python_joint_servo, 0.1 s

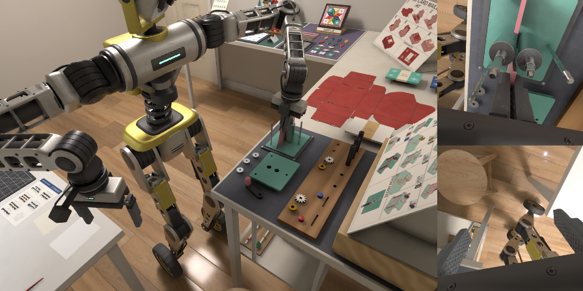R joints 135 92 -134 130 -91 92 -90, 300 -358 196, 0 0 -100, -79 -62 0, 110. L joints 92 72 -114 122 -95 69 -34, 329 279 97, -6 -11 -99, 99 11 -7, 3. Torso joints 451. Base. Camera 763 -420 715, -57 50 -65, 71 70 -8
right.servo_j([2.349, 1.611, -2.335, 2.268, -1.583, 1.599, -1.568])
right.gripper.move(0.110)
left.servo_j([1.613, 1.263, -1.997, 2.129, -1.650, 1.196, -0.598])
left.gripper.move(0.003)
torso.move(0.451)
base.move(0.000, 0.000, 0.000)

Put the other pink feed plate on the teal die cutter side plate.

right.servo_j([2.348, 1.610, -2.337, 2.268, -1.584, 1.598, -1.567])
left.servo_j([1.643, 1.257, -2.050, 2.212, -1.785, 1.197, -0.472])
left.gripper.move(0.000)
